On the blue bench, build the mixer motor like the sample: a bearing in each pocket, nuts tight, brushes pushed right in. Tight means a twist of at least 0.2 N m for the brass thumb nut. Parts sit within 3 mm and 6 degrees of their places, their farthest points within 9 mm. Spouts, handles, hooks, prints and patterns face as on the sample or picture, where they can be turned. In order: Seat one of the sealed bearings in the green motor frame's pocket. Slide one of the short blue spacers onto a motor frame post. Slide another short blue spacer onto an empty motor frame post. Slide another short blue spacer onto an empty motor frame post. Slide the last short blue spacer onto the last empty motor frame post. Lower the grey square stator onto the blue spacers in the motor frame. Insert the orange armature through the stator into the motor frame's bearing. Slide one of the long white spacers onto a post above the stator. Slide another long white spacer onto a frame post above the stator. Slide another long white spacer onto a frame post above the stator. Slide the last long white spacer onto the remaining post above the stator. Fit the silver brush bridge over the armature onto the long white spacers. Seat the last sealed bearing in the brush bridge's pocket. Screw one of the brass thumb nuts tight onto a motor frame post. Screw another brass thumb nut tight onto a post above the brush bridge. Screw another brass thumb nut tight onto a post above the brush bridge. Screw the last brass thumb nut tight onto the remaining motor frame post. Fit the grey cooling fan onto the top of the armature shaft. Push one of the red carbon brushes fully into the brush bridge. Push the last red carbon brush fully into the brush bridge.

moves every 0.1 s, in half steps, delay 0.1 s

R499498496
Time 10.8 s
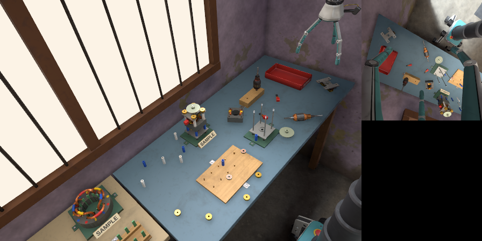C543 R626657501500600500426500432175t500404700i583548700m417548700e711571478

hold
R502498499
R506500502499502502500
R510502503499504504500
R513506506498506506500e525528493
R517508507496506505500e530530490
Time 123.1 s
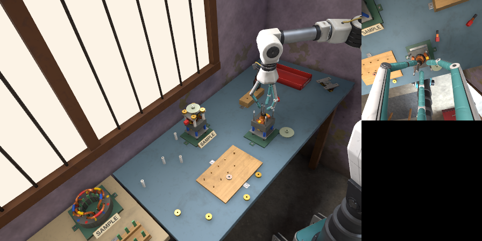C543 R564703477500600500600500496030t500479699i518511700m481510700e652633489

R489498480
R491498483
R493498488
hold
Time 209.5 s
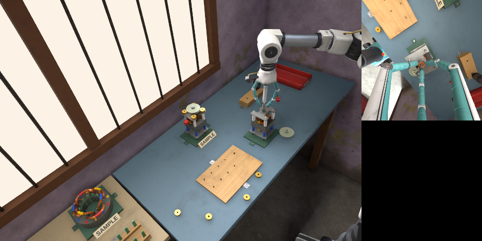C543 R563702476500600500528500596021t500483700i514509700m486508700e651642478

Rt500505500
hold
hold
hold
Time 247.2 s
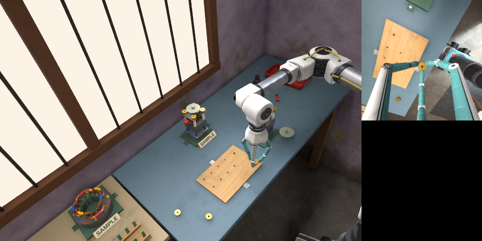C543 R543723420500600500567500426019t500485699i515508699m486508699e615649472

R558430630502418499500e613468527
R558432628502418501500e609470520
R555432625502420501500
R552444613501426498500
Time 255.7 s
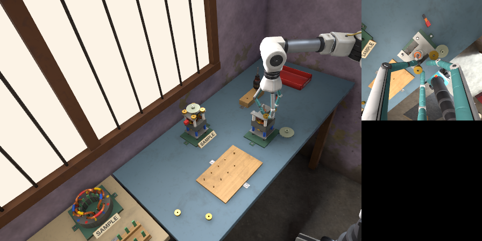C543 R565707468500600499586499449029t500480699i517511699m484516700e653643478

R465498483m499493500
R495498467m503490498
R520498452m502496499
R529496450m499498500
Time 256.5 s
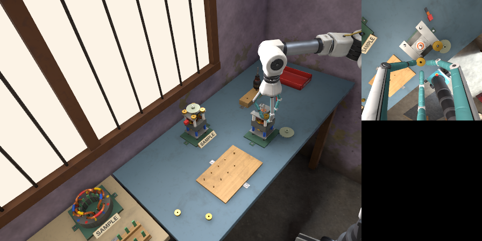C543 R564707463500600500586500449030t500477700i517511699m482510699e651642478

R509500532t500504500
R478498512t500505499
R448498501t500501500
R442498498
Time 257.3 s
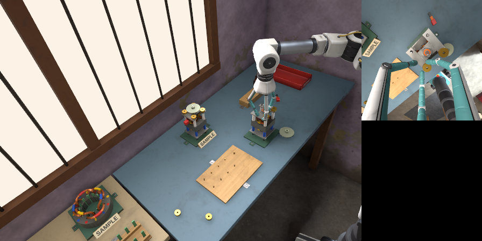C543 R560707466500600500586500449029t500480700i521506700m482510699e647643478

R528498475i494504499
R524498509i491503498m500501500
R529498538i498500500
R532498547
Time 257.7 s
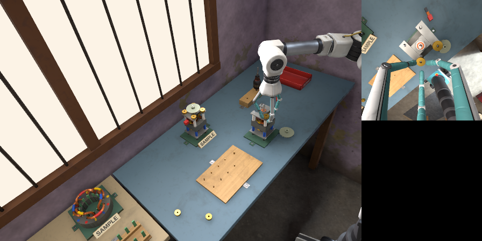C543 R564707463500600500586500449029t500477700i517511699m483510699e651643478

R529498536
Rt500505499i501499500
Rt500501500
hold
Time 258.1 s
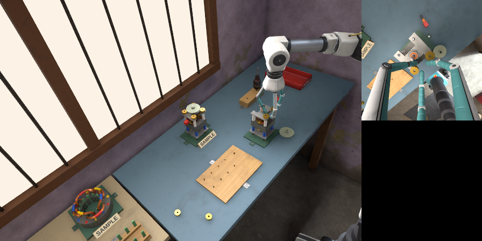C543 R568707469500600499586500449027t500480700i517510700m482510699e656644478

Rt500499500
hold
hold
R481498494
R460498494
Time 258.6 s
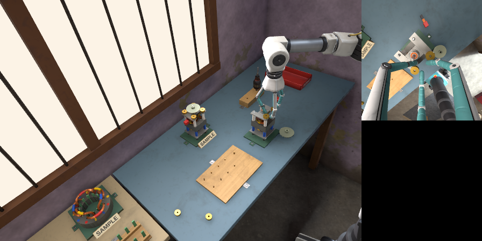C543 R568707469500600500586500449028t500479700i518510700m482510699e656644478

R443498496
R442498498e452490498
R467498484m499493500e475494499
R499498468m503490499
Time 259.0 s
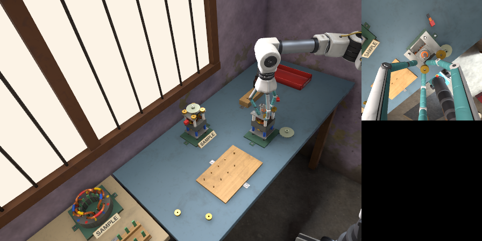C543 R560707468501600499586499449031t500479700i518510700m480514700e648643478

R525498451m501497500
R529496450m500499500
R528498475i495504500
R526498510i490503499
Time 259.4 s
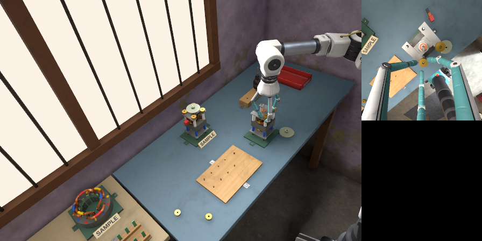C543 R562707462500600500586500449031t500479700i524510700m483510700e649642478

R528498540i496501499
R530498546i499501500
R509498532t500504499
R478498512t500505499
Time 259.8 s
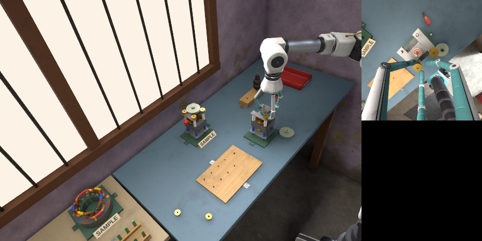C543 R567707467500600500586500449029t500478700i517510700m483510700e654643478

R448498501t500501500
R442498498
R465498483m499493499
R497498468m503490498
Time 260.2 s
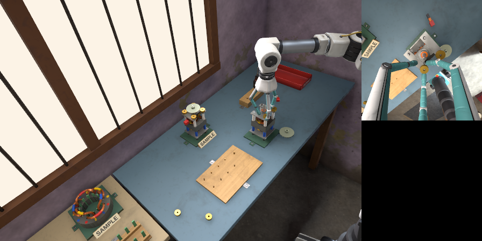C543 R560707468501600499586499449031t500480700i517510700m479516701e648643478

R520496452m501496499
R529496450m500499500
R528496475i494504499
R524498509i491503498e535496500
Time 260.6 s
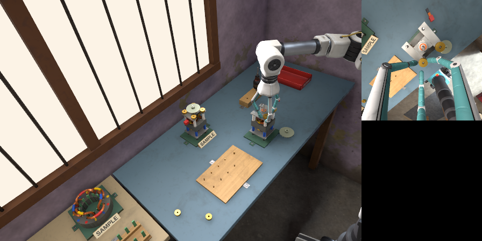C543 R563707462500600500586500449030t500480700i522510701m482510699e648643478

R529496538i497500499e540498499
R530498546i499500500
R509500532t500504499i501499500
R477500514
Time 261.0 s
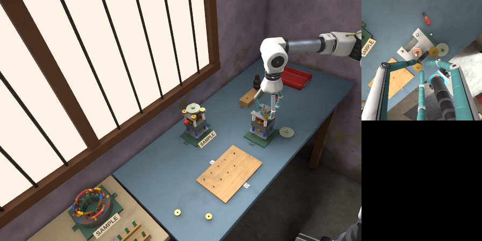C543 R567707467500600500586500449029t500478700i517511699m483510699e654643478

R448498501
R442498498
R465496483m499493500
R494498469m502489499
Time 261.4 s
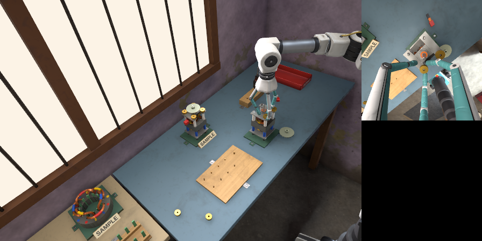C543 R560707468501600499586499449032t500480699i518510699m480517700e648643478

R520498452m501494499
R528496448502496501500m499498500
R520496468500468500500i494504500
R510496495500436500500i488507499
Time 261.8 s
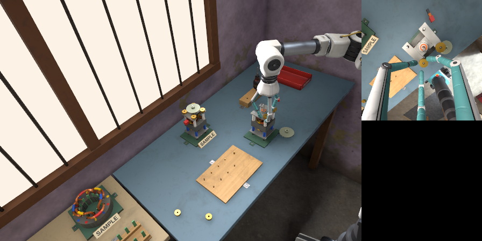C543 R562707462500600500587500450031t500480699i524509700m482509699e648643478

R502498521500402500500e515500500
R500498529500388500500i498499500
R500498523500414500500
R500498508500454500500i501496500
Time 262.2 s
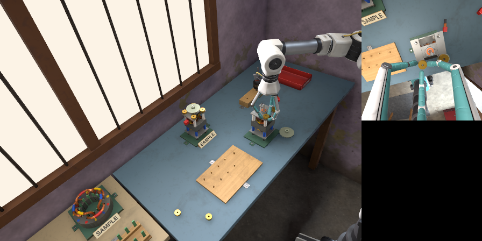C543 R563707465500600500600500504028t500480699i516513700m482510699e650643478

R500498500i501498500
Ri501499500
Ri501500500
R501498498500500500500t500503500i497499500m503499500
Rt500502499i497498499m503499499
Rt500506498i491495497m509495497
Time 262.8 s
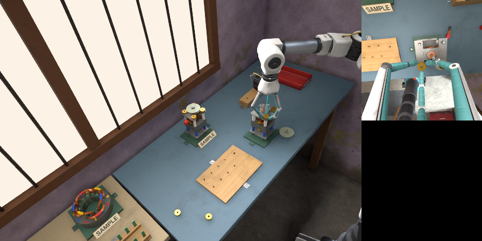C543 R563707466500600500599500516026t500481699i517510700m483510700e650643478

Rt500510497i487492495m514492495
R499498498500506500500t500509497i490494496m512493496
R499498498500538500500t500508498
R499498498500576500500m511495496
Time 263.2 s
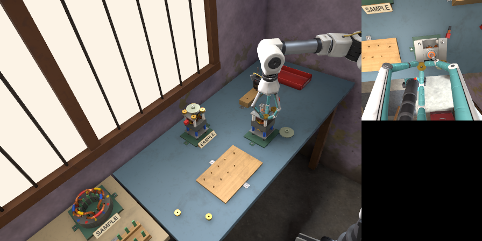C543 R563708466500600500599500514020t500484698i513508698m485508699e650643478

R501496498500604500500t500507498i490495497m511494496
R501496496500614500500m510491496
R499496496500616500500i488499497m508488496
R499498496500616500500i488502497m507486496e500496500
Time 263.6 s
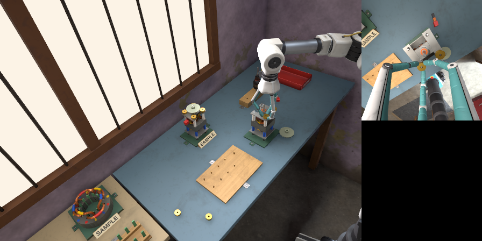C543 R563707466500600500590500456019t500485698i514503698m488512699e650643478

R499498496501616498500t500508498i485503496m507484496
R499496496501608498500t500509497i483503495m508482495
R499496496500576500500t500510497i480503495m510481494
R499496496502540501500m509480494
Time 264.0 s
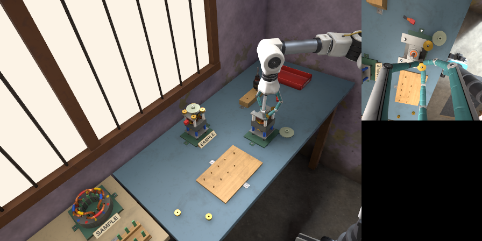C543 R563708466501600500543499410019t500485698i514503698m488512699e650643478

Ri480505495m508479494
Ri480506495m508478494
hold
Rt500507497i488499496m506484495
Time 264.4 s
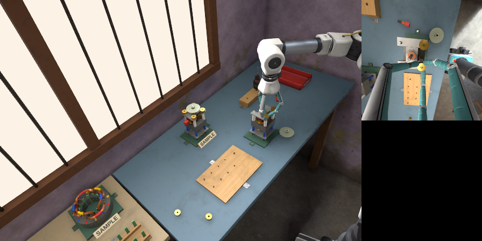C543 R563708466500600500533500406018t500485698i514503698m488512699e650642478

R497496497t500503499i495501499m502495499
R497496497500494500500t500499500i500501500m500501500
R499496498500462500500t500499500i500502500m498501500
R499496496500426500500t500498500i500502500m498500500
R499498496500398500500t500497500i501502500m497500500e506500500
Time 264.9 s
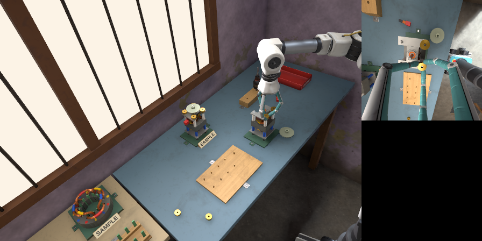C543 R563707466500600500539500408022t500484698i517502699m487514699e650643478

R499498496500388500500t500496500i502502499m497502500
R501498498500384500500t500498500i502501499m498501500
R501498498500384500500m499501500
R501498498500384500500i501501500
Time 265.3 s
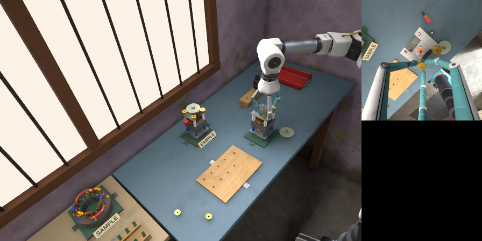C543 R563707465500600500586500449028t500480698i519505698m484514699e650642478

R501498496500392500500t500498501i501504501m498499500
R501498496500424500500i501505501m497498500
R501498496500460500500t500498501
Ri501503501m498498501
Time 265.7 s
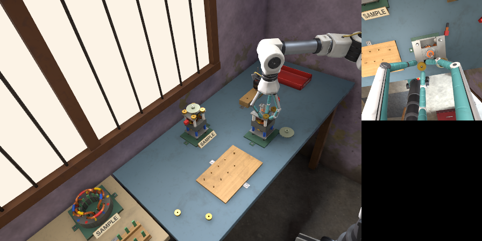C543 R563707465500600500599500510031t500478699i520509699m482513699e650644478

Rt500499500
Rt500499500
Rt500502500i497499500m502498500
R499498498t500504500i495498500m505497500
Rt500504500i495497500
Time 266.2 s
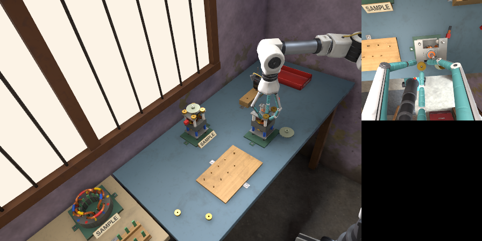C543 R563707465500600500599500516033t500477699i520511700m480511700e650644478

Rt500504500i495497500m505498500
R499498496502506501500t500501500i497498499m503498499
R501498498502532501500t500508497i489494495m513493495
R501498498500560500500t500512496i485491494m517490493e506496500
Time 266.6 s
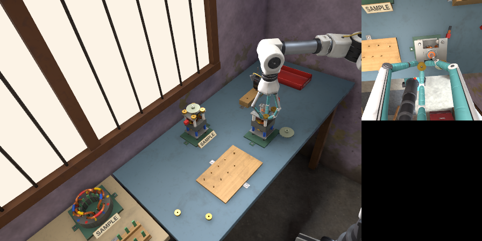C543 R563707466500600500599500515023t500482699i514508700m484509700e650644478

R501498498500582500500t500509497i488493495m514492495
R499496498500586500500t500511496i483493494m517488493
R499496498500562500500t500514495i479494492m519484491
Ri478497492m517482491
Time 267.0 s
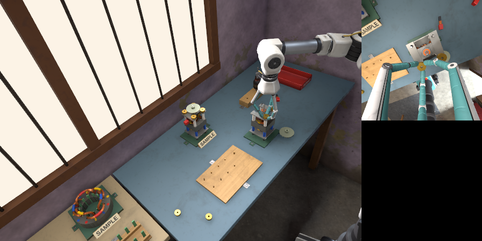C543 R563708466500600500597500474019t500484698i515504698m488511699e650643478

Rt500515495i474497491m518478490
Rt500517494i471496489m520475488
Rt500519493i467495487m523472486
Ri467496487
Ri467497488m522471486
R499494496i467499488m521471486
hold
Ri467500488m520470486
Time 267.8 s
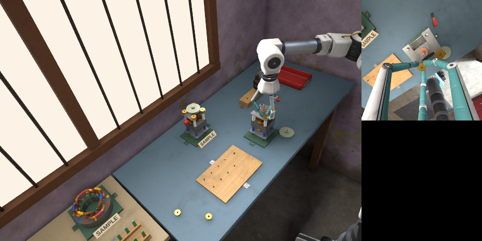C543 R563708466500600500592500462017t500485697i514503698m489512699e650643478

hold
Ri466502487m520468485
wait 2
R499494496502524501500t501519493i465503487m520467485
R499494496502544501500
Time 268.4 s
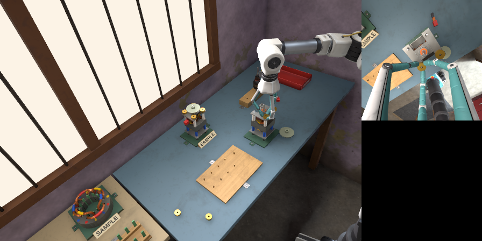C543 R563708466500600500592500462017t500485698i513504698m488511699e650643478

R499494496500542500500
hold
R497494495t501519493i465504487m520466484
hold
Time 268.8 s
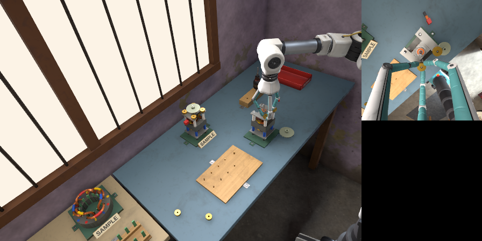C543 R563708466500600500583499445017t500485698i513504698m487511699e650643478

hold
R497494495502530501500
R497494495502554501500
R497494495500552500500
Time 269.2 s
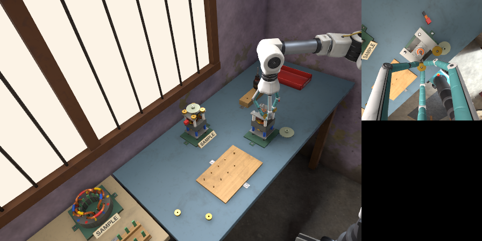C543 R563708466501600500581499442017t500485697i513504698m487511699e650643478

R497494495500532500500
hold
hold
hold
